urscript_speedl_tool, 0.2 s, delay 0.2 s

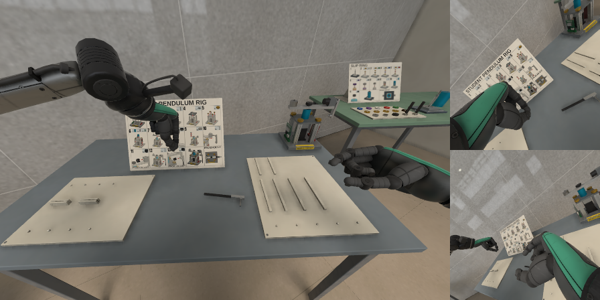R 218 198 208, -98 19 -1, -3 -7 100, 18, tips 15 23 125, 16 70 125, 6 43 74, -10 40 66, -21 39 60. L -143 218 338, 1 100 1, -10 1 -100, 0, tips 14 -42 123, 17 -50 124, 7 -45 62, -10 -43 55, -22 -42 51. Base. Head 6 21. Camera 1209, -1 57 82, 100 3 0

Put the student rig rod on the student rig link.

speedl(in_tool([-0.037, 0.079, 0.116, -0.02, -0.67, 0.10]), a=5) # right
rq_move(205) # right
set_thumb([0.000, 0.000, 0.000]) # right
set_index([0.000, 0.000, 0.000]) # right
set_middle([0.000, 0.000, 0.000]) # right
set_ring([0.000, 0.000, 0.000]) # right
set_little([0.000, 0.000, 0.000]) # right
speedl(in_tool([0.000, 0.000, 0.000, 0.00, 0.00, 0.00]), a=5) # left
rq_move(255) # left
set_thumb([0.000, 0.000, 0.000]) # left
set_index([0.000, 0.000, 0.000]) # left
set_middle([0.000, 0.000, 0.000]) # left
set_ring([0.000, 0.000, 0.000]) # left
set_little([0.000, 0.000, 0.000]) # left
set_base([0.000, 0.000, 0.00])
set_head([0.00, 0.00])
